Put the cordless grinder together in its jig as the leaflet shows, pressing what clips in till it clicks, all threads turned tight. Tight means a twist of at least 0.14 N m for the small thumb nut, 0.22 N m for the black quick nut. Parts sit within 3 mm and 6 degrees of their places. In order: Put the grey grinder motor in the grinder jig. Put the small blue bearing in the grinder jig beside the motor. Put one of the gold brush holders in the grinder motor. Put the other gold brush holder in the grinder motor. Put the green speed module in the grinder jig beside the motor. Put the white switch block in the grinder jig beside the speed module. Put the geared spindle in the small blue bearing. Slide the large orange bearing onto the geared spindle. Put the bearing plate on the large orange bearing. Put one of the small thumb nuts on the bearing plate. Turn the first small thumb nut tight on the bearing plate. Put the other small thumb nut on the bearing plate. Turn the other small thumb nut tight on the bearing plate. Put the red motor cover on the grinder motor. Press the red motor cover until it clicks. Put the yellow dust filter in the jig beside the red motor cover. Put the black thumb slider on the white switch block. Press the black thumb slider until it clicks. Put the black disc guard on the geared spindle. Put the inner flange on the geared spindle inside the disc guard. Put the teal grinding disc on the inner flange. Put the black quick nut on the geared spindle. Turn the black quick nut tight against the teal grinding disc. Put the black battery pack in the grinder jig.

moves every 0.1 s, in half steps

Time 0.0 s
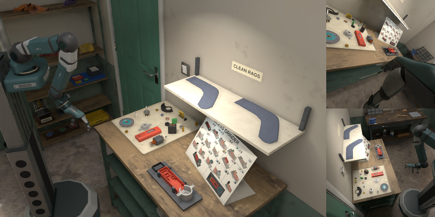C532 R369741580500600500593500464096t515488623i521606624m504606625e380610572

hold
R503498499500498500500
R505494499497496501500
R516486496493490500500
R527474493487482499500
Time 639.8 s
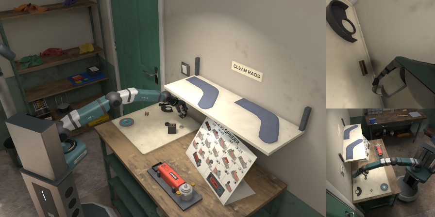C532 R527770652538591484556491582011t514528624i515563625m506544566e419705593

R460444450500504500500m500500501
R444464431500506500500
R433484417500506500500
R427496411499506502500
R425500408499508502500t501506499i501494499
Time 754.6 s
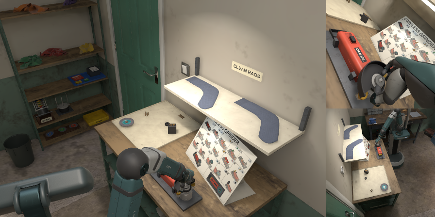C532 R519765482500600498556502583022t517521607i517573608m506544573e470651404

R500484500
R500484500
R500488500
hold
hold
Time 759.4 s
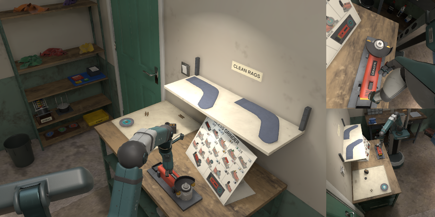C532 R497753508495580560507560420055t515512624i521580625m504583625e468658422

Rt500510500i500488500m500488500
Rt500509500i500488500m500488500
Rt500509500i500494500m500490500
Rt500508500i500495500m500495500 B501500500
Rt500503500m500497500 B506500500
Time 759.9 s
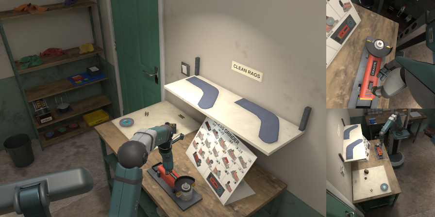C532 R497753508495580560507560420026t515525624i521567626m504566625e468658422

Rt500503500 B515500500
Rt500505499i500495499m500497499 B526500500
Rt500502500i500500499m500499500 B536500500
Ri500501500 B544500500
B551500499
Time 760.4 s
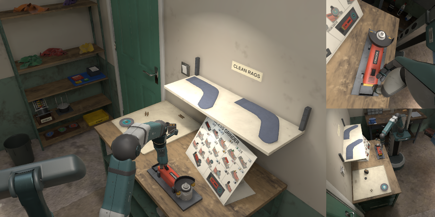C532 R489753519495580560507560421020t515529624i521564625m504565625e460658434

B558500499
B564500499
B569500500
B572500499
B574500499
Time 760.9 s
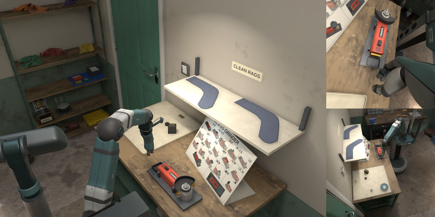C532 R471753546495580560507560420021t515529624i521565625m504565625e441658460

B574500499
B574500500
B572500500
B568500499
B563500499
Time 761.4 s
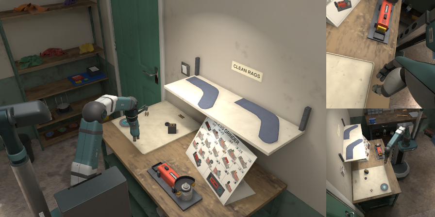C532 R449753577495580560507560420021t515529624i521565625m504565625e420658491

B558500499
B551500500
B543500500
B535500500
B526500500
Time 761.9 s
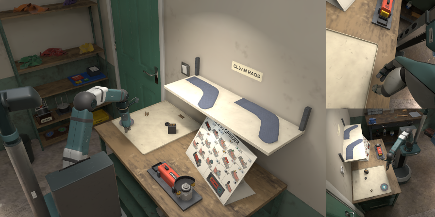C532 R436753597495580560507560420021t515529624i521565625m504565625e406658511

B516500500
hold
hold
hold
hold
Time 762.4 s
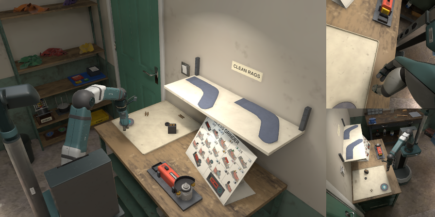C532 R433753600495580560507560420021t515529624i521565625m504565625e404658514

hold
R500502504
R499508513500498500500
R495520535500496500500
R491530553500496500500
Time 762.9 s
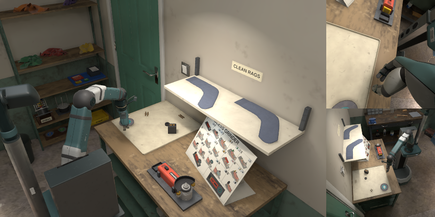C532 R433754603494580560508560421021t515529624i521565625m504565625e404660517

R490540571500494500500
R488546582500494500500
R486550588500492500500
R488550586503494499500
R487544579503494499500
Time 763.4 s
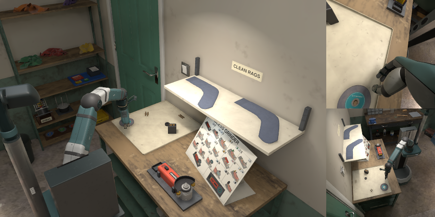C532 R430766623491580559512560421021t515529624i521565625m504565625e406675535

R490536566
R495524544500496500500
R497514524
hold
hold
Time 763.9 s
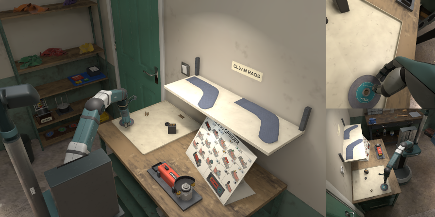C532 R429772634489580559514560421021t515529624i521565625m504565625e406686543

hold
hold
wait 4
R500504500
R500512500
R500524500
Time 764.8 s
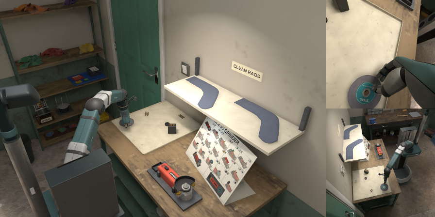C532 R429773633489580559514560421021t515529624i521565625m504565625e406686543

R500532500
R500530500503500499500
R499522502
R499510506
R498506508
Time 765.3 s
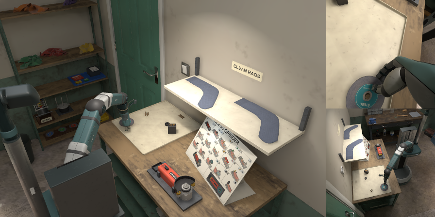C532 R428779634489579560514561422021t515529624i521565625m504565625e406688544

R498502511
R498500511
R498500511
hold
hold
hold
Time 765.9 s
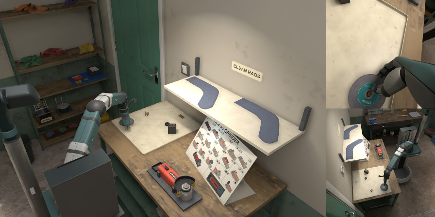C532 R428779636489580560514561422021t515529624i521565626m504565625e406690545

Rt500505500i500495500m500495500
hold
Rt500505500i500494500m500494500
Rt500505500i500494500m500494500
R499500502t500504500i500494500m500494500
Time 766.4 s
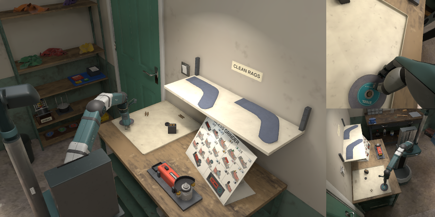C532 R428779636489579560514561422008t515535625i521558626m504557626e406690545

Ri500497500m500494500
Rt500501499i500497499m500499499
Rt500505499i500494498m500499499
Rt500509497i500492497m500498498
Rt501512496i499491497m500497498
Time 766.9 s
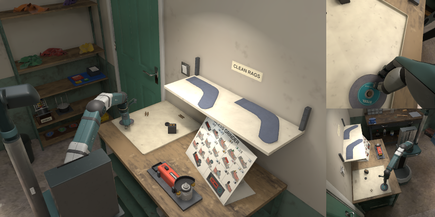C532 R428779636489579560514561422005t515536624i522556626m504555625e406690545

Ri499492497m500496498
Rt501510497
R500500500m500497499
R500494500
R500486500
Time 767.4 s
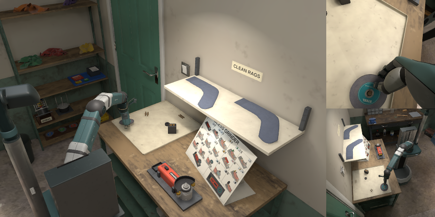C532 R428778636489579560514561422003t515537624i521555625m504554625e406690545

R499478502
R500470504
R499464506
R498460511500498500500
R498458515
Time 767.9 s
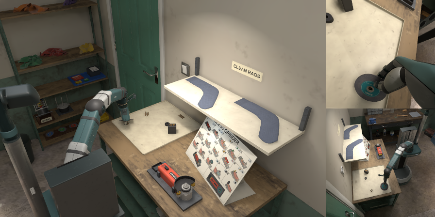C532 R428771638489579560515561422000t516539624i521553625m504554625e406689545

R499454518
R497450517
R497454512500498500500
R499468506
R499482502
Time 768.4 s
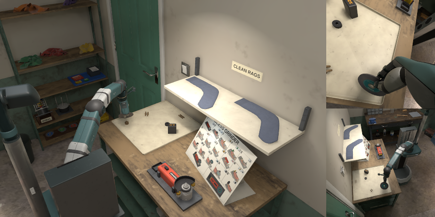C532 R427760641488580559516561422000t516539624i521553624m504554625e406690546

Rt500509497i500496499m500497499
R500498500
hold
hold
hold
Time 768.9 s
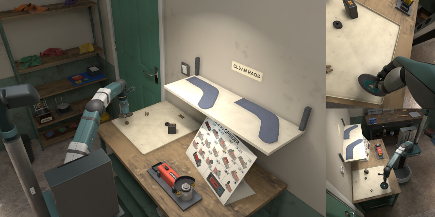C532 R427759641488580560516561422000t515539624i521553625m504553625e406690545

R503498495505502499500t500512496i499494498m501496498
R506498487514506497500t501520492i499489496m501494497
R512496472529512494500t502524489i499486494m501492496
R519496458542516493500
R524494445555520491500
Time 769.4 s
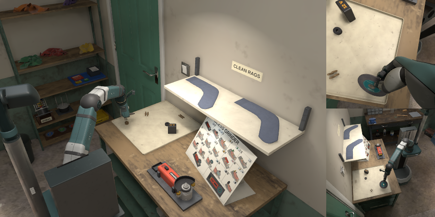C532 R431758636498564577513576437000t515540623i522552625m505553625e404675535

R528496435567522489500
R531498430574526489500
R532498428575526492500
R531498437568522492500
R522500457548514494500
